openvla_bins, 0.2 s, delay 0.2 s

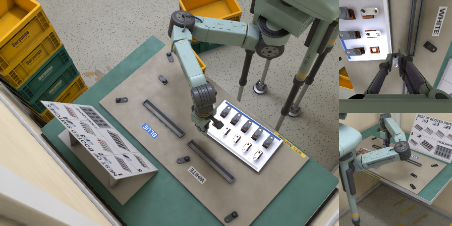R 134 57 1383, 10 46 88, -70 66 -26, 14. Base. Camera 1376, -8 -43 -90

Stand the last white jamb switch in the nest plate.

131 125 129 126 116 104 15 128 128 128
